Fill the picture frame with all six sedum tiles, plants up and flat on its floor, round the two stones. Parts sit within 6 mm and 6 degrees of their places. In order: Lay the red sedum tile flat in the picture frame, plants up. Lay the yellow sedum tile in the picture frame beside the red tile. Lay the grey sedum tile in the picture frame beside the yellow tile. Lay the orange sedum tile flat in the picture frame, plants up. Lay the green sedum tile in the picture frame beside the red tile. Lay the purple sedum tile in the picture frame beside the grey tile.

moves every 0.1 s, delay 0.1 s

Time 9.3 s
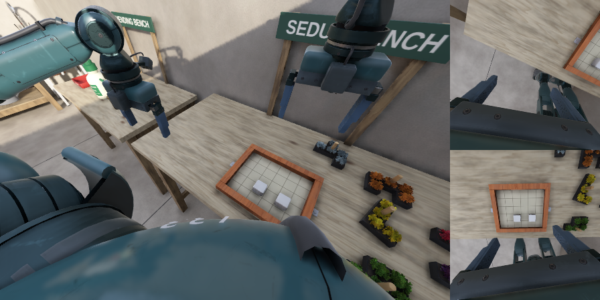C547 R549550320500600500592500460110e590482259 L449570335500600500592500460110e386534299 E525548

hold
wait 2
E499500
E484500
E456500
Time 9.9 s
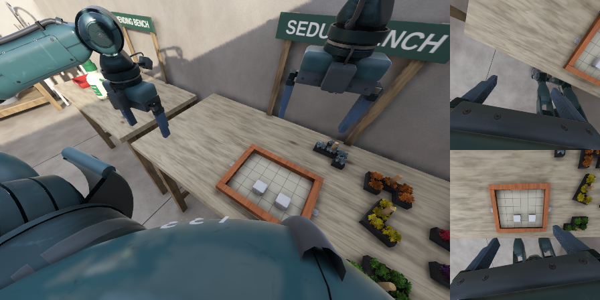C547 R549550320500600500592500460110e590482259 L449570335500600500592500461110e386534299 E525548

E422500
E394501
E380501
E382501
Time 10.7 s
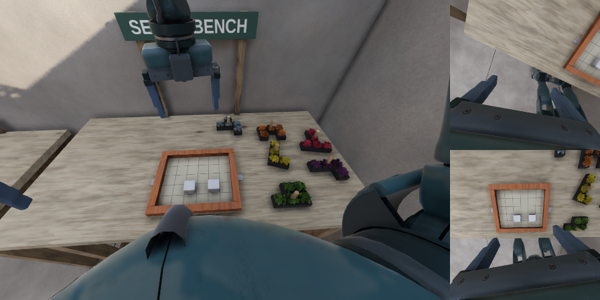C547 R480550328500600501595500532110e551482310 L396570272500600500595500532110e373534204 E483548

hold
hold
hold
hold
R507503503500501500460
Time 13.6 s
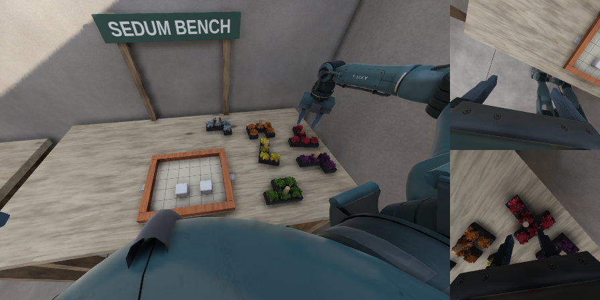C547 R591605387500600499590500457048e609533316 L394570267500600500593500536110e374534197 E480548

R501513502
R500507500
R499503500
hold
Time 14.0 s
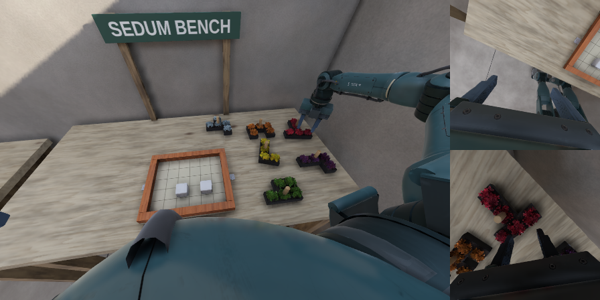C547 R593611388500600500590500456048e607535318 L394570267500600500593500536110e374534197 E480548

hold
hold
R499491509503500499500
R497483519506500497500
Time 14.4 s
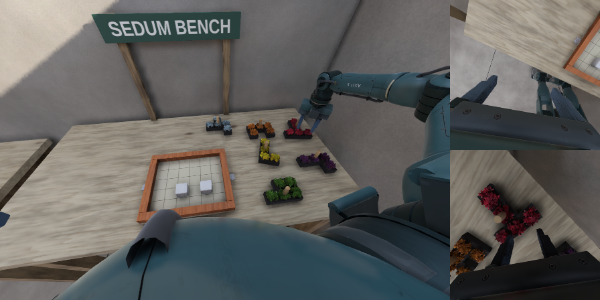C547 R593611389500600500590500456048e607535318 L394570267500600500593500536110e374534197 E480548

R495483529509500495500
R494489535511500494500
R495502526509500496500
R497512513505500498500
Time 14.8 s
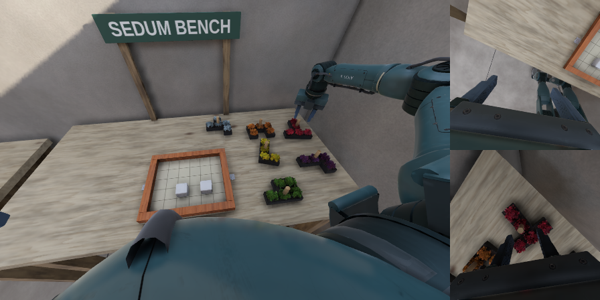C547 R590605401507599514590500456048e603534322 L394570267500600500593500536110e375534197 E480548

R500514504e495502504
R500511501
R500506500
hold
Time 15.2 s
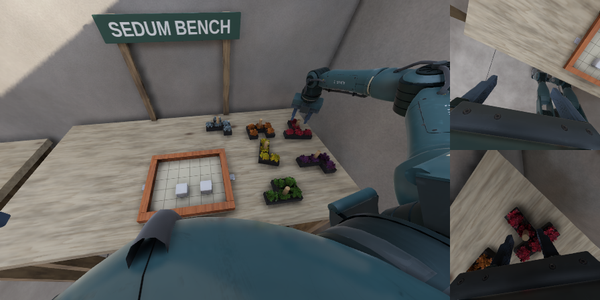C547 R590611403508598517590500456048e600535324 L394570267500600500593500536110e375534197 E480548

hold
R500500500
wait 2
R500503499500500500482
R500506499500500500460
R500506499500500500460
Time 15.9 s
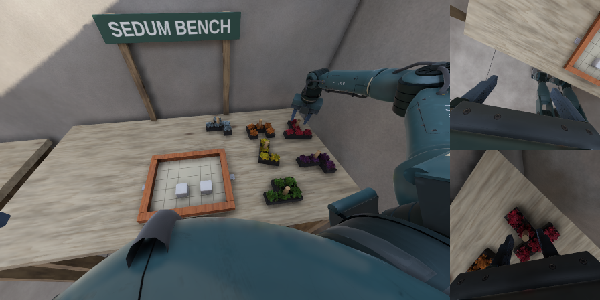C547 R590612403508598517590500456044e600536324 L394570267500600500593500536110e374534197 E480548

R500504500500500500465
R500502500
hold
hold
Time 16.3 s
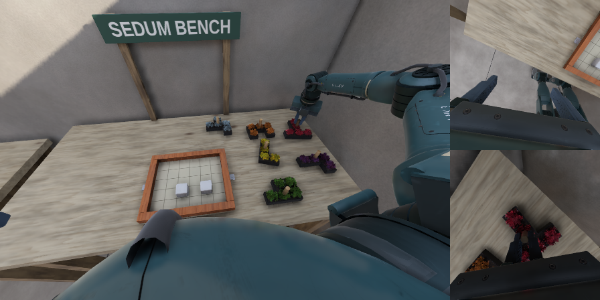C547 R590614403508598517590500456014e600536324 L394570267500600500593500536110e374534197 E480548

R499490499
R496478498
R486465493
R474459487
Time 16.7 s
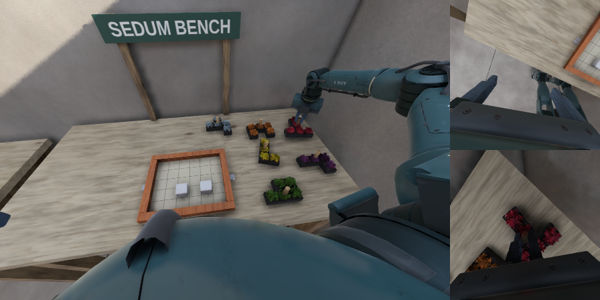C547 R589609402508598517590500456013e601535323 L394570267500600500593500536110e374534197 E480548

R463465481500499500500
R454476477500498500500
R451488474e499490499
R451496473499499500500e495491502
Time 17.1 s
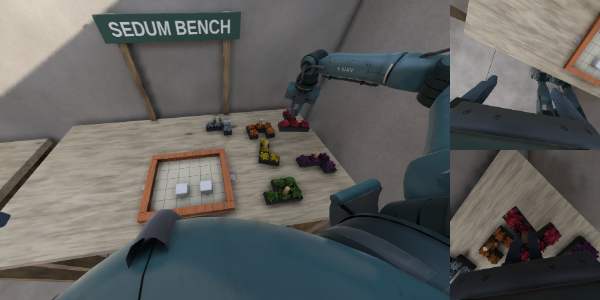C547 R574595394508598518590500457013e604528319 L394570267500600500593500536110e374534197 E480548

R451500473499498501500e491493506
R450500474e488493508
R450500474500498500500e484493510
R450500474e482494511
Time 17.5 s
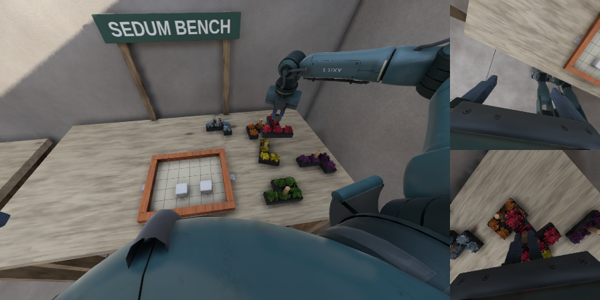C547 R552594382508598518591500459013e601524321 L394570267500600500593500536110e374534197 E480548

R451500473499498500500e477493513
R451499473e474491513
R451499474500499501500e472492513
R451499474500498501500e468493513
